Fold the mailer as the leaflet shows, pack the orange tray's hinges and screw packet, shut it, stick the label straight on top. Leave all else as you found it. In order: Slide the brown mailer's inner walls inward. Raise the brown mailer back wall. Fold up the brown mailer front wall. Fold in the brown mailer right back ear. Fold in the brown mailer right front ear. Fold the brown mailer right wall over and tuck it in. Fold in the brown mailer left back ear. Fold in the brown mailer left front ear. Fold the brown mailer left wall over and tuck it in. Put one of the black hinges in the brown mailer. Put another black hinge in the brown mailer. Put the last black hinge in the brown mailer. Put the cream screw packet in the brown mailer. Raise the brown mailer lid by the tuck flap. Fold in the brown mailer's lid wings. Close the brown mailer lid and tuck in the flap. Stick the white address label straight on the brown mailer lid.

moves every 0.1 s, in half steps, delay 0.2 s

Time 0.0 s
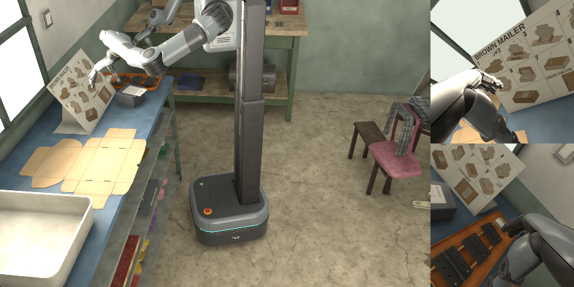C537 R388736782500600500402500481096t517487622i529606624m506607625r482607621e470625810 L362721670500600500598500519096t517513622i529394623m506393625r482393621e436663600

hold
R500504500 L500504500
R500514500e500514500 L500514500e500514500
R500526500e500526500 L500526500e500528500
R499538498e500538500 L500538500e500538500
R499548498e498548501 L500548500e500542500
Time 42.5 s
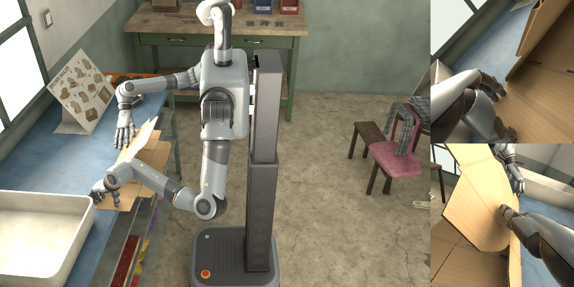C537 R399770619531594488473497404028t562601574i533639601m506653601r478644597e470722679 L387777528500600500589500454060t515493623i527416625m506417624r484415621e488733478

R497506495504500499500t497501500i500497503 Li500501500
R474482498496502498500t499500500i500497503 Lt503495501
R455462501491506501500t499500500i500499500 Lt503496501i500500501m500499501
R443456505492508506500i500501496
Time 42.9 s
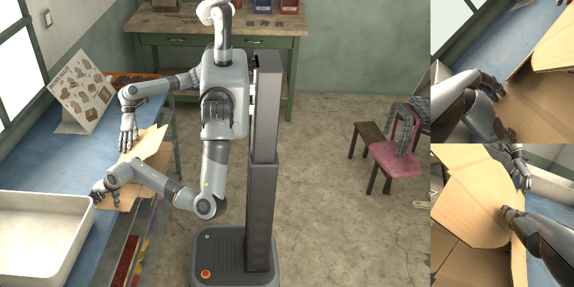C537 R401772619530595490473498404028t558603574i533643597m506653601r478644597e471723679 L387777528500600500589500454060t514493623i527416624m506417624r484415621e488733478

R441460506493506507500t499500500i500503495
R438468505493506507500t499500500i500501497
R436478505495506506500t499501500i500501500 Lt503497501
R438484505495506506500t501500500i500499502
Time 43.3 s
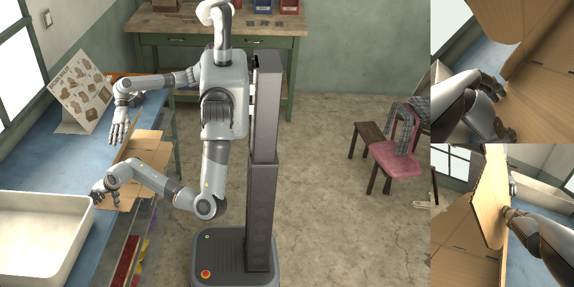C537 R391763620526595482469491405028t557603574i533642597m506653601r478644597e467721678 L387777528500600500589500454059t514493623i527417625m506417624r484415621e489733478

R445490504495506506500t500501500i500500501
R452498504496504505500t502499500 Lm500498500
R458502502496504505500 Li500499500
R466506499
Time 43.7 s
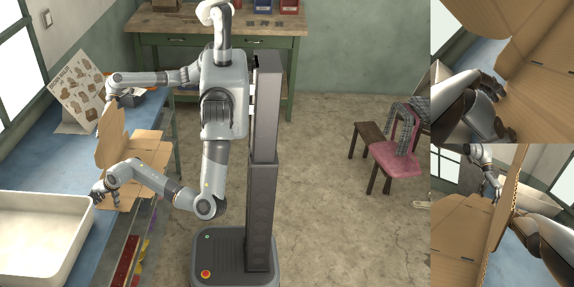C537 R378759621520595476465484408028t557604574i533643596m506653601r478644597e459720674 L387777528500600500589500454059t514493623i527417625m506417624r484415621e488733478

R471510500499502503500t499501500
R474514501499502503500 Lt503496500
R474514498499502506500t501500500
R476516497t500499500
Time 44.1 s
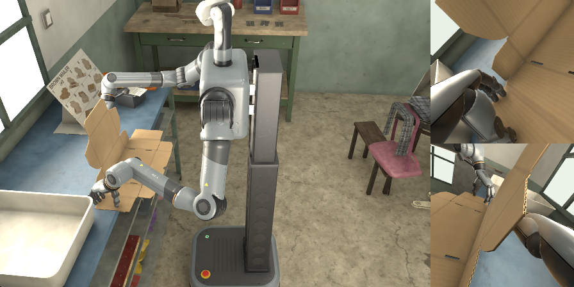C537 R372760622517595474464482409028t558603574i533643596m506653601r478644597e456719672 L387777528500600500589500454060t514493623i527417625m506416624r484415621e488733478

R477516499499502503500t499500500
R477516499499502503500t499500500 Lt503497501
R477518501499502506500i500501499
R476522507499502506500t498501500
